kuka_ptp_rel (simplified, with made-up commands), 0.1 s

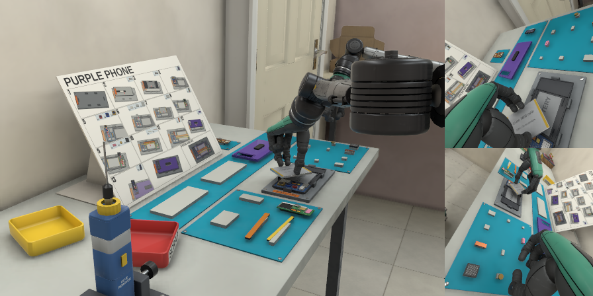R joints 64 55 -45 74 100 -83 -63, 552 -316 926, 0 -1 -100, 28 96 -1, 7, tips 17 31 106, 18 63 108, 6 43 74, -10 40 66, -22 39 60. L joints 96 35 -99 97 67 -49 35, 554 16 901, 0 0 -100, -80 60 0, 41, tips 14 -18 124, 23 -73 125, 6 -76 125, -10 -43 56, -22 -42 51. Torso joints 242. Base. Camera 216 945 1263, 46 -83 -31, -87 -49 1

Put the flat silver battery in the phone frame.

R: PTP_REL {A1 -0.03, A2 -0.03, A3 -0.02, A4 -0.08, A5 0.00, A6 0.02, A7 -0.07}
R: GRIP(6.5)
L: PTP_REL {A1 -0.17, A2 -1.48, A3 -0.17, A4 0.50, A5 -3.23, A6 -2.66, A7 6.64}
L: GRIP(26.6)
